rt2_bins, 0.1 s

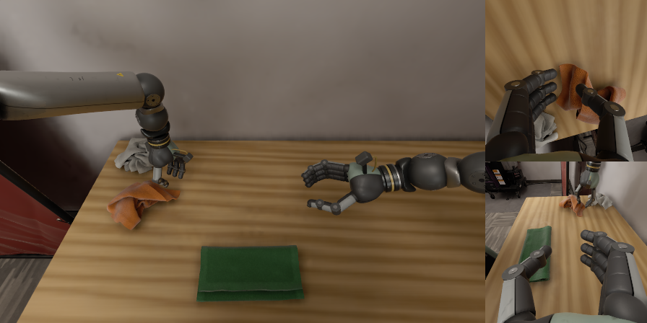R 425 -170 1001, 7 91 -41, 100 -4 7, 47, tips 0 -33 145, 23 31 147, 0 32 146, -23 31 147. L 559 239 875, -9 4 -99, -92 38 10, 30, tips 0 25 145, 23 -23 147, 0 -23 147, -23 -23 147. Base. Head 0 49. Camera 133 -1 1444, 66 0 -75, 0 -100 0

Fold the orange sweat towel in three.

0 128 128 128 128 128 128 161 128 128 128 128 128 128 128 128 128 128 128 128 129 129 124 128 129 138 194 128 128 128 128 128 128 128 128 128 128 128 128 128 128 128 128 128
